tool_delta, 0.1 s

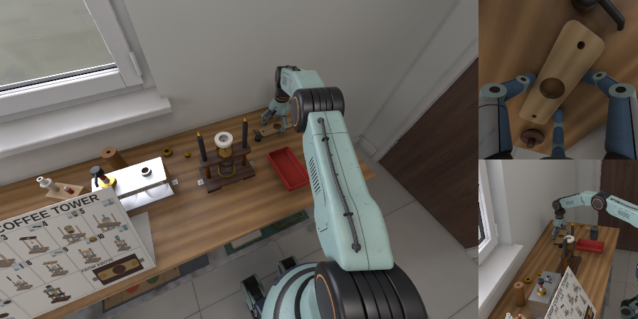R 177 698 704, 0 100 1, -43 0 90, 83, tips 0 -48 147, 44 26 147, -43 25 147. Base. Camera 713, 0 81 58, 100 0 0

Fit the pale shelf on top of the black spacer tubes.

R500500502500500500492t500497500i494497500m506497500 B500500500
